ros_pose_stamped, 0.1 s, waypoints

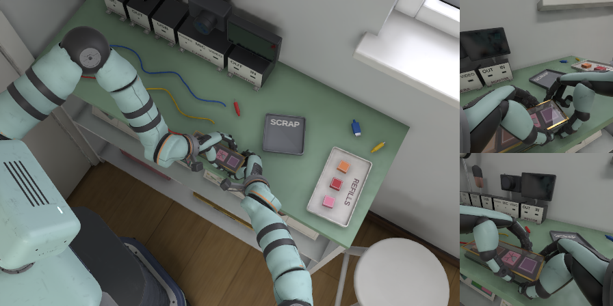R 542 -44 812, -18 58 -80, 95 30 0, 29, tips 13 10 104, 13 67 105, 5 37 55. L 534 -18 824, 17 -56 -81, -96 -29 0, 45, tips 13 -10 105, 18 -67 105, 3 -68 106. Camera 245 -338 1989, 24 26 -93, 74 -67 0
right_pose: {position: {x: 0.5422, y: -0.0443, z: 0.8117}, orientation: {x: -0.561, y: -0.764, z: -0.190, w: 0.256}}
right_gripper: {position: 0.0290}
right_thumb: {thumb_x: 0.0132, thumb_y: 0.0102, thumb_z: 0.1044}
right_index: {index_x: 0.0125, index_y: 0.0668, index_z: 0.1051}
right_middle: {middle_x: 0.0054, middle_y: 0.0367, middle_z: 0.0553}
left_pose: {position: {x: 0.5338, y: -0.0181, z: 0.8241}, orientation: {x: 0.765, y: -0.565, z: 0.249, w: 0.182}}
left_gripper: {position: 0.0447}
left_thumb: {thumb_x: 0.0130, thumb_y: -0.0103, thumb_z: 0.1048}
left_index: {index_x: 0.0181, index_y: -0.0674, index_z: 0.1053}
left_middle: {middle_x: 0.0034, middle_y: -0.0679, middle_z: 0.1056}

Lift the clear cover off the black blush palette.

right_pose: {position: {x: 0.5422, y: -0.0443, z: 0.8114}, orientation: {x: -0.562, y: -0.763, z: -0.191, w: 0.254}}
right_gripper: {position: 0.0139}
right_thumb: {thumb_x: 0.0142, thumb_y: 0.0311, thumb_z: 0.1002}
right_index: {index_x: 0.0152, index_y: 0.0472, index_z: 0.1013}
right_middle: {middle_x: 0.0054, middle_y: 0.0367, middle_z: 0.0537}
left_pose: {position: {x: 0.5335, y: -0.0173, z: 0.8271}, orientation: {x: 0.767, y: -0.562, z: 0.252, w: 0.181}}
left_gripper: {position: 0.0298}
left_thumb: {thumb_x: 0.0139, thumb_y: -0.0300, thumb_z: 0.1018}
left_index: {index_x: 0.0177, index_y: -0.0540, index_z: 0.1033}
left_middle: {middle_x: 0.0034, middle_y: -0.0595, middle_z: 0.1042}
